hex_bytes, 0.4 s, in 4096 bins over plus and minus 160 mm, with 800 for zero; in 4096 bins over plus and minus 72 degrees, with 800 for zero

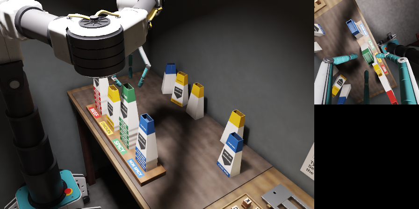R -81 491 837, -3 100 0, -90 -3 44, 67, tips 0 -40 200, 35 20 200, -34 19 200. Base. Camera 1616, 2 58 82, 100 -3 0

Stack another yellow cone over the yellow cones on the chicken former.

4E168383D8217DE80E9C2800800800800800800800800800800800800
